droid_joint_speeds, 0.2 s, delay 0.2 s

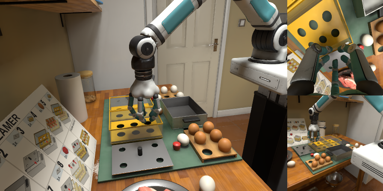R joints -14 43 84 -1 53 -84, 657 152 122, -1 -1 -100, -15 99 -1, 34, tips 0 -25 147, 24 -8 147, 15 20 147, -14 20 146, -24 -8 146. Torso joints 773. Base. Camera 751 756 459, -14 -91 -38, -99 16 -4

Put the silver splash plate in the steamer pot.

[-0.21, 0.43, -0.65, 0.00, 0.22, 0.20, 0.79, 0.000, 0.000, 0.000, 0.000, 0.000, 0.000, 0.000, 0.000, 0.000, 0.000, 0.000, 0.000, 0.000, 0.000, 0.000, 0.000, 0.000, 0.000, 0.00]
